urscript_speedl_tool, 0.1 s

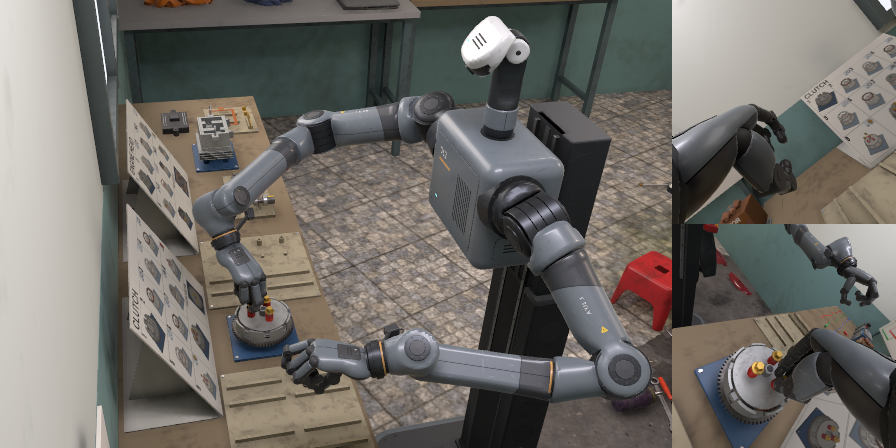R -146 1059 1275, 3 100 -4, 63 -5 -77, 4, tips 17 38 123, 24 55 125, 6 62 124, -13 40 63. L -35 956 938, -66 75 -4, 75 66 5, 13, tips 17 -26 108, 26 -67 110, 6 -44 75, -13 -40 67. Base. Camera 1154, 2 55 83, 100 -4 0

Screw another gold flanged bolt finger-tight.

speedl(in_tool([0.000, 0.000, 0.000, 0.06, -0.13, 1.83]), a=5) # right
rq_move(255) # right
set_thumb([-0.002, 0.014, -0.008]) # right
set_index([0.000, -0.022, -0.007]) # right
set_middle([0.000, -0.013, -0.005]) # right
set_ring([0.000, 0.003, -0.012]) # right
speedl(in_tool([0.000, 0.000, 0.000, 0.00, 0.00, 0.00]), a=5) # left
rq_move(220) # left
set_thumb([0.000, 0.000, 0.000]) # left
set_index([0.000, 0.000, 0.000]) # left
set_middle([0.000, 0.000, 0.000]) # left
set_ring([0.000, 0.000, 0.000]) # left
set_base([0.000, 0.000, 0.01])
